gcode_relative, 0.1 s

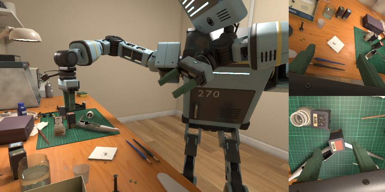R 326 -643 101, 0 1 -100, -52 -86 -1, 56. L 424 -193 226, 42 -73 -53, -73 -62 27, 79. Camera 939 -123 298, -94 -27 -19, -28 96 2

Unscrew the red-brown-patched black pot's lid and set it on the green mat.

T1 G91 G1 X-0.7 Y0.5 Z-8.2 A0.1 B0.0 C-0.3 S48.9
